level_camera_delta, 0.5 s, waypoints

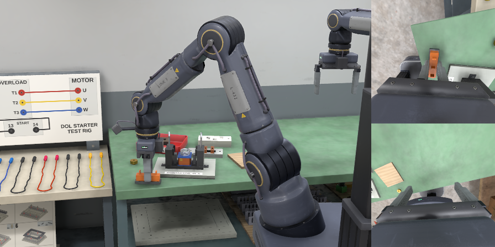R 487 339 1524, 0 100 0, 100 0 3, 110. L -108 550 1311, 0 100 0, 6 0 100, 19. Base. Camera 577, 0 29 96, 100 0 0

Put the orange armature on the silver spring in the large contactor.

R500500500500500500500 L539392540501500504495
